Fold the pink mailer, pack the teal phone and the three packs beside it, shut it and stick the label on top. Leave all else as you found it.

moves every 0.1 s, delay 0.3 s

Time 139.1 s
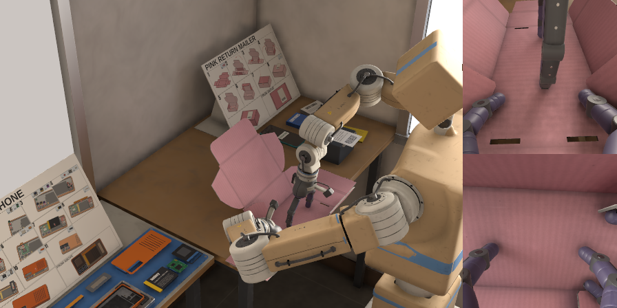C535 R548828648491599506443500418091t500444648i500551649e593734671 L535831631547556568582501443086t500554646i500451647e512766533

R521483534476530501500i500510498 Li500494500
R521486532477530501500i500506499e555510547 Lt500501500
R522487532476530500500e557511540
R521492533475529498500
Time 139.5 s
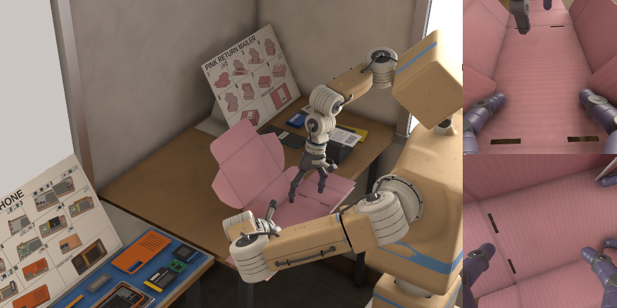C535 R555819660487598484419480445105t500438646i500559647e606732693 L535831631547556568582501443086t500554646i500451647e512766533

R521500534473527496500
R520510534471524493500
R519516534470521491500
R517517530472518492500
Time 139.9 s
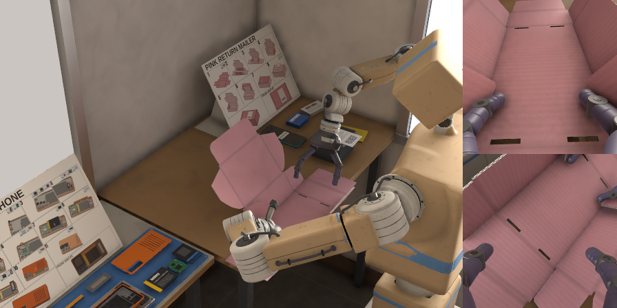C535 R564814673475587458405471496110t500437646i500563647e631737710 L535831631547556568582501443086t500554646i500451647e512766533

R515515525476516493500
R511511517483511495500
R507507511489507496500
R503503505494504498500
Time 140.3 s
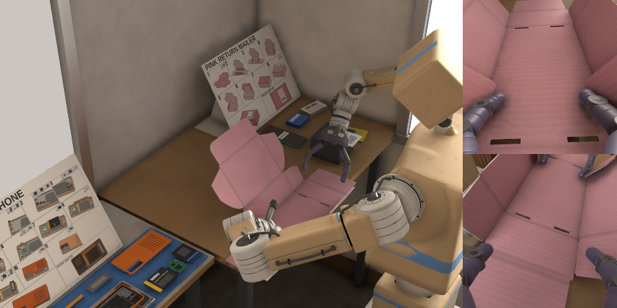C535 R571821687467567433407489535110t500437646i500563647e642748714 L535831631547556568582501443086t500554646i500451647e512766533

R501500501
hold
R501499499
hold
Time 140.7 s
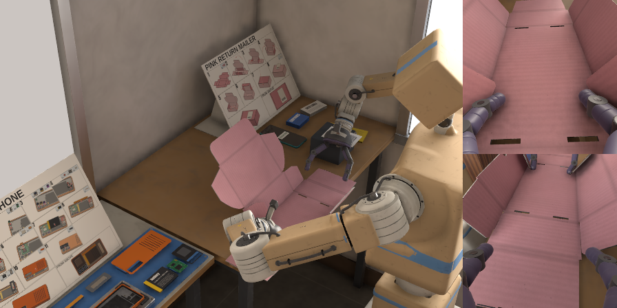C535 R573823691463558427411500545110t500437646i500563647e641752712 L535831631547556568582501443087t500554646i500451647e512766533

hold
R500499498
R500499497
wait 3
Rt500498500i500502499
